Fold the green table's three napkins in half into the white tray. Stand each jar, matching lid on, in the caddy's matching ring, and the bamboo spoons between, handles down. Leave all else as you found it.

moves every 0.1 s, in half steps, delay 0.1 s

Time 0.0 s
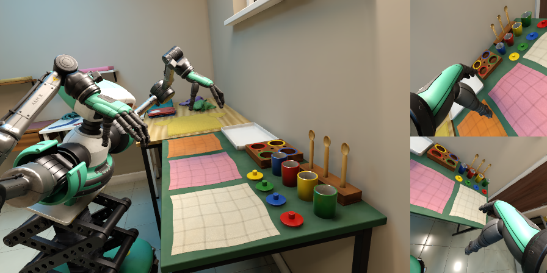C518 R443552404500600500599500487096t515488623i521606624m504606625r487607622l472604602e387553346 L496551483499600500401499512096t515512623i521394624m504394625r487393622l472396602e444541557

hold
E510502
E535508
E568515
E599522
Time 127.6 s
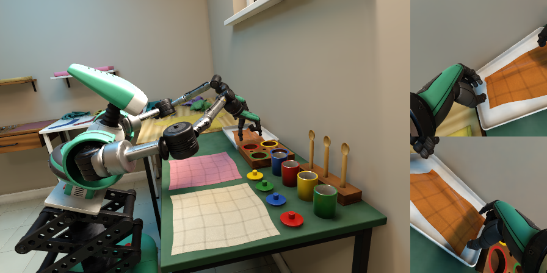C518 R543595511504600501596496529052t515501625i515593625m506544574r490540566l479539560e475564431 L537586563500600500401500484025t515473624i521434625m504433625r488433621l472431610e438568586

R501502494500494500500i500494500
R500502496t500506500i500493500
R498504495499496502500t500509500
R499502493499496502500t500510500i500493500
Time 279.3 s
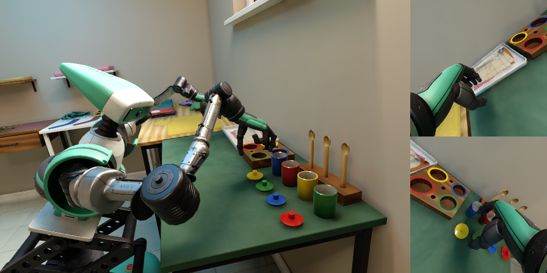C518 R533580431501600500599499515073t515503624i523590625m506593626r490540566l479539560e475568358 L503577537517598502402517489041t514481624i521425625m504425626r487425622l472423609e405569576

R505502414500498502500t500505500i500495500m500495500
R510502416t500505500i500495500
R512504415t500504500i500495500m500495500
R514506415t500504500i500495500m500495500
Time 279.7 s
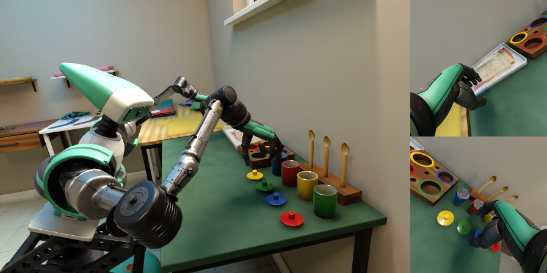C518 R534580413500600500599500516061t515509624i523584625m506586626r490540566l479539560e467570346 L503577537517598502402517489041t514481624i521425625m504425626r487425622l472423609e405569576

R513508413t500504500i500495500m500495500
R514510415t500504500i500495500m500495500
R512512417t500504500i500495500m500495500
R515516423t500504500i500495500m500494500e461500471
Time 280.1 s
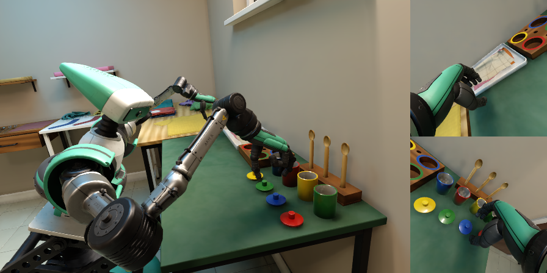C518 R537582394500600500599500516050t515514624i523578625m506581626r490540566l479539560e458572338 L503577537517598502402517489041t514481624i521425625m504425626r487425622l472423609e405569576

R516522433t500504500m500494500
R516524445t500504500i500497500m500495500
R511522464t500504500
R507514479t500506499i500497500m500496499l500500499
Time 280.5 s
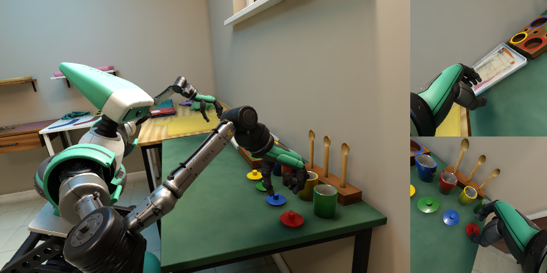C518 R540587380500600500599500516040t515518624i523573625m506574626r490540566l479539560e452573333 L503576537517598502402517489041t514481624i521425625m504425626r487425622l472423609e405569576

Rt500499500i501500500m501499500
Rt499500500m501500500
Ri500501500
Rt500501500m500501500l500500501
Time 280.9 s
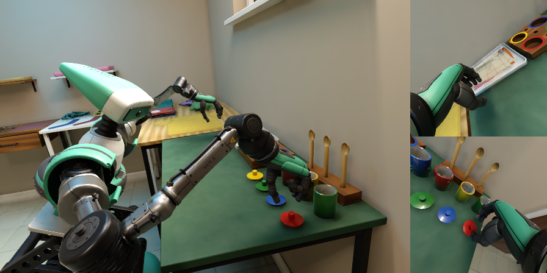C518 R541589377500600500599500516036t515521624i524572625m507572625r490540566l478539559e451573332 L503577537517598502402517489041t514481624i521425625m504425626r487425622l472423609e405569576

R500500500t500502500i500498500m500499500
R502506498t501505499m500497499l501500500
R503514495t501500500i500499500m500499500
R505522493t500502500i500499500m500499500
R505526493t501512498i499494499m499494499r500500498l500500498
